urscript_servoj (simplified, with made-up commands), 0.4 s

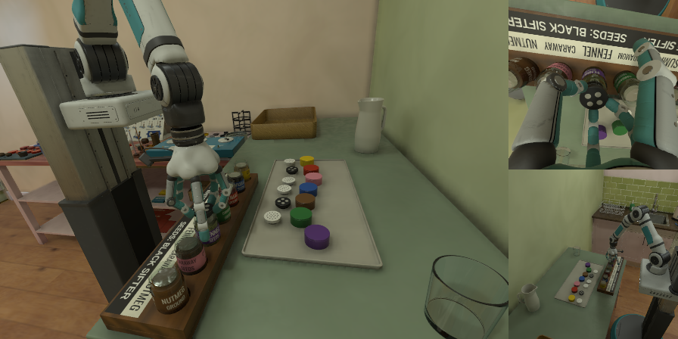R joints 38 38 113 0 30 -78, 440 -292 123, -1 0 -100, 76 65 0, 40, tips 0 -28 145, 90 -29 145, 17 23 146, -16 22 145, -90 -29 145. Torso joints 871. Base. Camera 646 -690 390, -19 90 -40, 98 17 -9
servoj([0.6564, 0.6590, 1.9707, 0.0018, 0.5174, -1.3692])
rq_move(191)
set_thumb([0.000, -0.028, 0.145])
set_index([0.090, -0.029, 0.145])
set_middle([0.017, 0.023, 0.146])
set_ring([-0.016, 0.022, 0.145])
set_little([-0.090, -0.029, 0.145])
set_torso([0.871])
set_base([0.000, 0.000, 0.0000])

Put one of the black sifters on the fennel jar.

servoj([0.6578, 0.6709, 1.9760, 0.0060, 0.4894, -1.3742])
rq_move(214)
set_thumb([0.000, -0.016, 0.140])
set_middle([0.010, 0.013, 0.140])
set_ring([-0.009, 0.013, 0.140])
